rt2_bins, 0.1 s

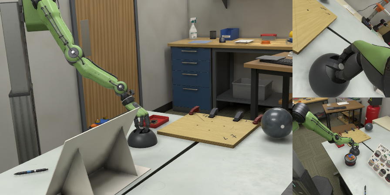R 475 -511 810, -1 0 -100, 65 -76 0, 23, tips 15 27 124, 23 64 125, 6 65 125, -10 40 66. Base. Camera 133 -2298 1446, 20 95 -25, 97 -22 -5

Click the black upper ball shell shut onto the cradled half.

0 128 128 128 128 128 128 195 128 131 128 129 131 128 128 126 128 128 128 128 128 128 128
